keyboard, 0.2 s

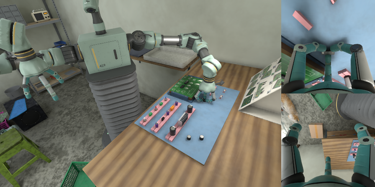R -438 306 498, 0 100 0, 96 0 28, 142, tips 0 -82 147, 71 41 147, -71 41 147. L 338 614 695, 0 100 0, 62 0 -78, 17, tips 0 15 133, 13 -7 133, -18 -10 133. Base. Camera 624, -7 59 80, 99 12 0

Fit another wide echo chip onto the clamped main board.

L> x17 thumb 0 -3 0 index -2 1 0
